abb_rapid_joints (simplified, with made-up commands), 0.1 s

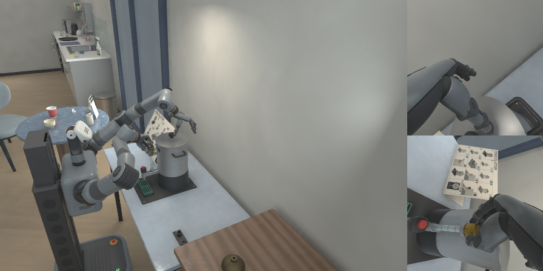R joints 123 70 -75 137 88 -64 25, 431 22 270, 52 -22 -83, 38 92 -1, 22, tips 17 27 123, 25 66 124, 6 65 124, -13 41 57. L joints 121 32 -66 41 -98 93 -145, 631 -24 380, 0 0 -100, -100 0 0, 96, tips 17 13 122, 29 -106 123, 6 -107 125, -18 -107 121. Torso joints 385. Base. Camera 174 -1391 1115, 34 82 -46, 93 -38 2
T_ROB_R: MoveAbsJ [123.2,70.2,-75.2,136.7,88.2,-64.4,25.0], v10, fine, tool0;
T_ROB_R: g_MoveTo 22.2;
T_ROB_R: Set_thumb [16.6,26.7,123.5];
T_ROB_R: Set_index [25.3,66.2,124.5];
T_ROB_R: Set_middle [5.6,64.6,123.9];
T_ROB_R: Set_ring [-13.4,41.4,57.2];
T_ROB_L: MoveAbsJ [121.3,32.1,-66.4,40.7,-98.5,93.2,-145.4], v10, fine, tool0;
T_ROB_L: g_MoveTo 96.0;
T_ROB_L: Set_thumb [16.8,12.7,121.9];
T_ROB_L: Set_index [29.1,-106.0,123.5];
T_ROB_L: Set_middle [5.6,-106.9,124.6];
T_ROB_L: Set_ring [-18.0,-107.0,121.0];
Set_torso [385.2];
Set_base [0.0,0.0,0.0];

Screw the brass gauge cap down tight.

T_ROB_R: MoveAbsJ [126.4,65.1,-77.3,135.0,85.4,-73.0,37.8], v300, fine, tool0;
T_ROB_R: g_MoveTo 20.3;
T_ROB_R: Set_thumb [16.6,27.7,123.5];
T_ROB_R: Set_index [25.3,66.2,125.5];
T_ROB_R: Set_middle [5.6,65.6,123.9];
T_ROB_R: Set_ring [-13.2,41.0,57.3];
T_ROB_L: MoveAbsJ [121.3,32.0,-66.4,40.6,-98.5,93.2,-145.5], v10, fine, tool0;
